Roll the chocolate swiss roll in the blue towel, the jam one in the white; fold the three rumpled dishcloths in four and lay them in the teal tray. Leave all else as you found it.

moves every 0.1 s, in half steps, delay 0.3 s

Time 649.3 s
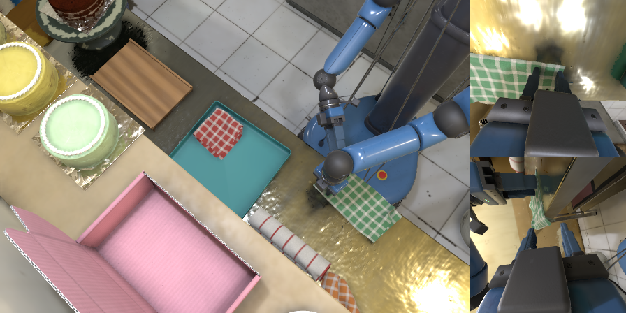C570 R572810362515530406480594526051e606744464 L559811331501600500438501578034e634743357

L500504500
L500506500
L502506500
L502506500
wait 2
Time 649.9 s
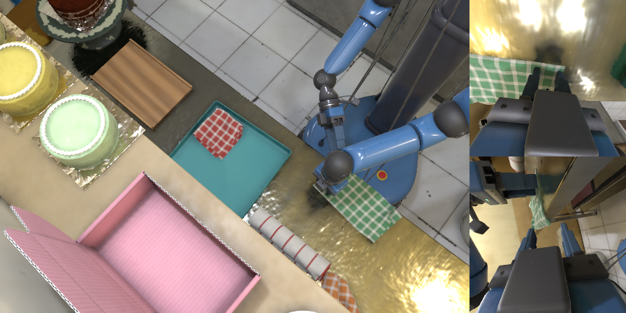C570 R572810362515530406480594526051e606744464 L559812331500600500438500578033e634743357

L502506500500500500490
L502506500500500500490
L502506500500500498490
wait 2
L502506500500500500494
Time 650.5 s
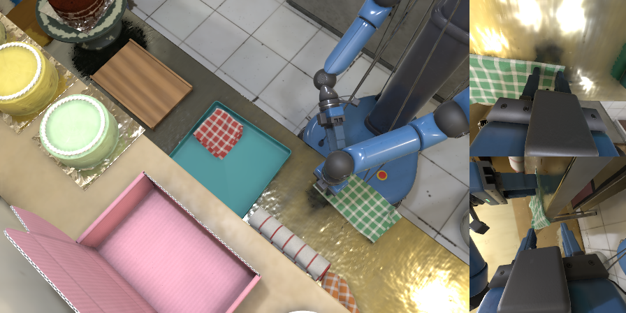C570 R572810362515530406480594526051e606744464 L559812331500600500438500578034e634743357

hold
hold
hold
hold
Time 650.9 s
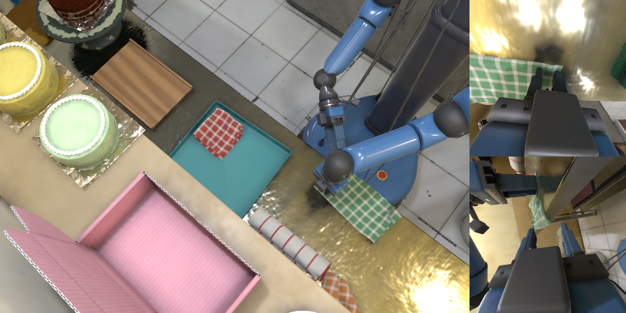C570 R572810362515530406480594526051e606744464 L559812331500600500438500578024e634743357

hold
hold
L502506500498500498491
L502506500498500498491
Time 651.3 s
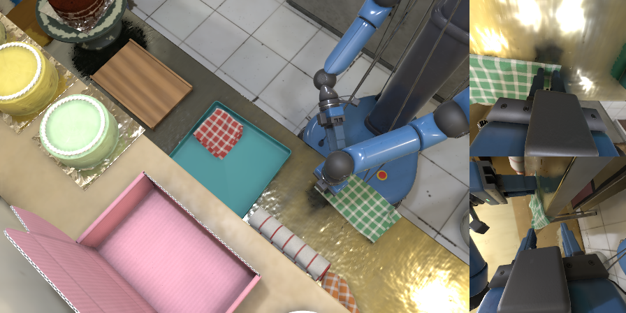C570 R572810362515530406480594526051e606744464 L559812331500600500438499578018e634743357

L504508500500500498495
L504506500
hold
hold
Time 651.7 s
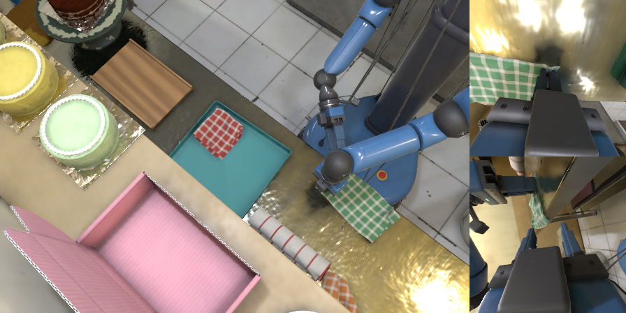C570 R572810362515530406480594526051e606744464 L559812331500600500438500578009e634743357

hold
hold
L502508500
hold
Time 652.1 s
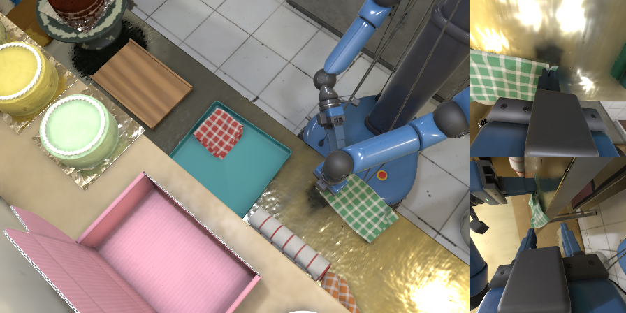C570 R572810362515530406480594526051e606744464 L559812331500600500438500578002e634743357

L504506500
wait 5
L502508500
hold
hold
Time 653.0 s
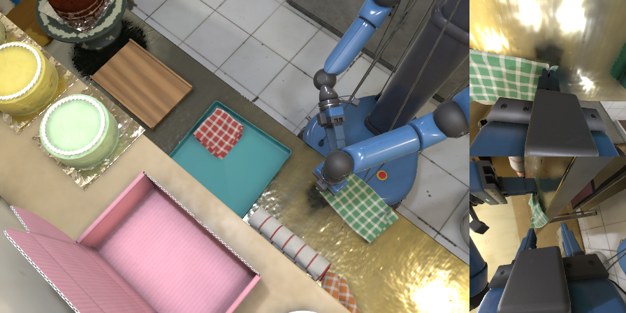C570 R572810362515530406480594526051e606744464 L559812331500600500438500578002e634743357

L502506500
hold
hold
hold
hold
hold
hold
hold
hold
hold
hold
hold
hold
hold
hold
hold
L502508500
hold
L502506500
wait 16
R502502494 L504506502
R506504490 L504504502
R508504486 L504500502
R508502482 L506498504500500500500
R510502480 L506496504
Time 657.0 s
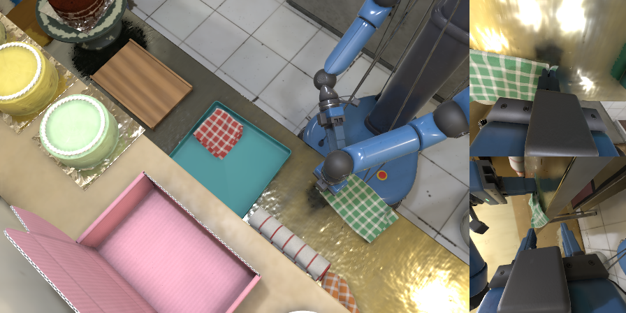C570 R572810362515530406480594526051e605744464 L559812331500600500438500578002e634743357

R510504480 L504496504
R508506482
R506506480 L502498502
R506504480 L504498502
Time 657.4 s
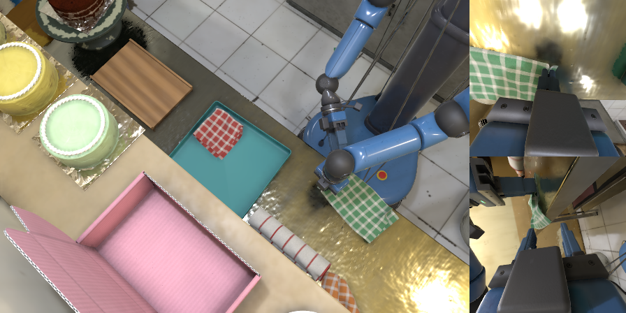C570 R574811358515530406480594526051e602744464 L560811331500600500438500578002e635743358

R504504480 L504500504
R502504482
R502504482 L502500502
R502502486
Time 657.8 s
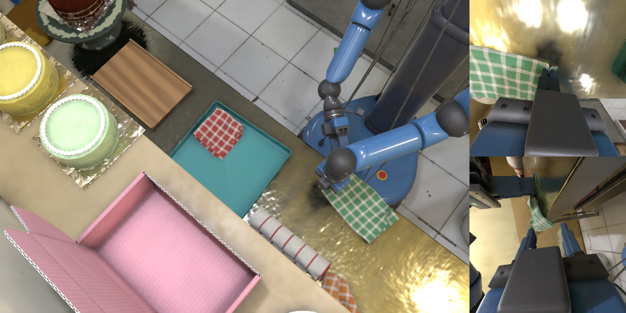C570 R575812354515530406480594526051e598745463 L561811332500600500438500578002e636744358

R502502492 L502500500
L502500500
R500500498
hold
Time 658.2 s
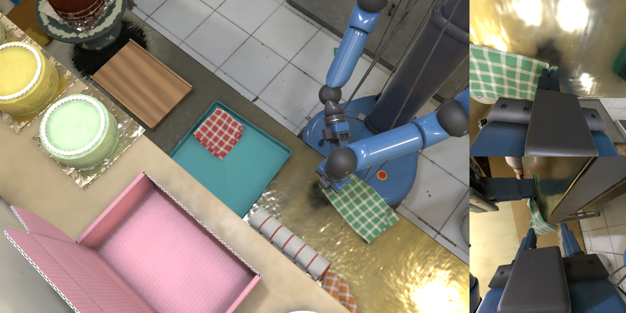C570 R576813350515530406480594526051e595746461 L561811332500600500438500578002e636744358

hold
R502498494
R504498490500500500481
R504498492
R502496498500500500465
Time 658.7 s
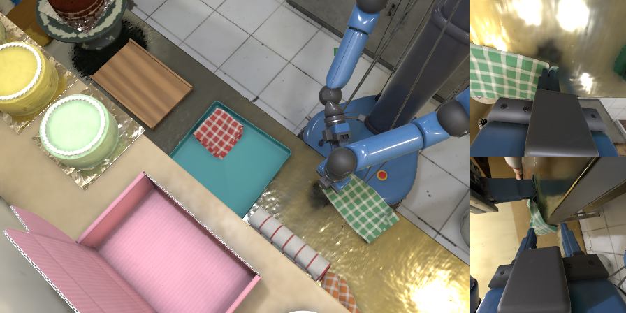C570 R576813349515530406480594527051e595746461 L561811332500600500438500578002e636744358

R500494500
R500494502500500500472
hold
R500496500
